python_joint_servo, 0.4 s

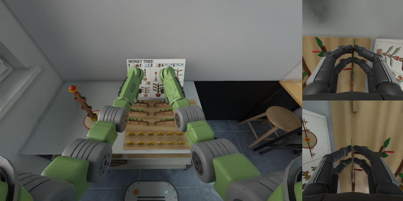R joints -10 42 18 30 133 112 -27, 655 -136 74, 0 -18 -98, -100 -1 0, 0, tips 19 -7 146, 18 8 146, -18 8 146, -18 -7 146. L joints -11 42 18 31 133 114 -26, 653 131 76, -1 18 -98, 100 1 0, 0, tips 18 8 146, 18 -7 146, -18 -7 147, -18 8 146. Torso joints 709. Base. Head 0 52. Camera 111 0 789, 61 0 -79, 0 -100 0
right.servo_j([-0.183, 0.732, 0.319, 0.524, 2.327, 1.959, -0.467])
right.gripper.move(0.000)
right.move_thumb(0.019, -0.007, 0.146)
right.move_index(0.018, 0.008, 0.146)
right.move_middle(-0.018, 0.008, 0.146)
right.move_ring(-0.018, -0.007, 0.146)
left.servo_j([-0.192, 0.735, 0.310, 0.538, 2.315, 1.982, -0.453])
left.gripper.move(0.000)
left.move_thumb(0.018, 0.008, 0.146)
left.move_index(0.018, -0.007, 0.146)
left.move_middle(-0.018, -0.007, 0.147)
left.move_ring(-0.018, 0.008, 0.146)
torso.move(0.709)
base.move(0.000, 0.000, 0.000)
head.move(0.000, 0.909)

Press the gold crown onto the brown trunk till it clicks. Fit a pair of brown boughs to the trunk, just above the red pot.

right.servo_j([-0.183, 0.702, 0.399, 0.536, 2.282, 2.047, -0.524])
right.move_thumb(0.019, 0.024, 0.125)
right.move_index(0.018, -0.035, 0.114)
right.move_middle(-0.018, -0.033, 0.115)
right.move_ring(-0.018, 0.033, 0.115)
left.servo_j([-0.191, 0.699, 0.394, 0.555, 2.265, 2.074, -0.512])
left.move_thumb(0.018, -0.023, 0.126)
left.move_index(0.018, 0.034, 0.114)
left.move_middle(-0.018, 0.036, 0.114)
left.move_ring(-0.018, -0.032, 0.116)
